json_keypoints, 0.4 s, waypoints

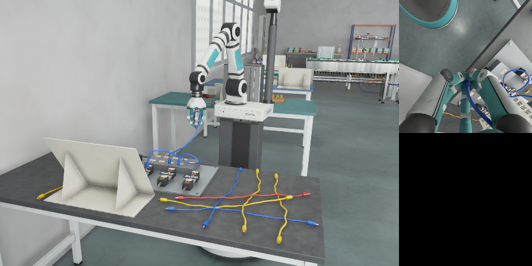R 495 -80 1012, 11 3 -99, 98 -17 11, 9, tips 0 -11 145, 11 -4 146, 9 10 146, -8 11 146, -11 -3 147. Base. Camera 2124 688 1499, -87 -40 -29, -42 91 1
{"arm": {"points": [481.3, -83.2, 1130.9, 480.4, -77.7, 1010.1, 509.1, -82.7, 1013.2], "thumb": [0.0, -10.9, 145.3], "index": [11.5, -3.5, 145.6], "middle": [8.7, 10.5, 146.1], "ring": [-8.0, 10.8, 145.6], "little": [-10.9, -3.4, 146.5]}, "base": [0.0, 0.0, 0.000]}

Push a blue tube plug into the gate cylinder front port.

{"arm": {"points": [503.2, -78.7, 1179.3, 498.7, -72.9, 1057.9, 527.3, -99.2, 1061.9], "thumb": [1.0, 11.1, 129.3], "index": [-18.4, 6.6, 119.8], "middle": [-12.4, -16.4, 119.2], "ring": [12.1, -16.1, 119.6], "little": [22.8, 7.3, 117.7]}}
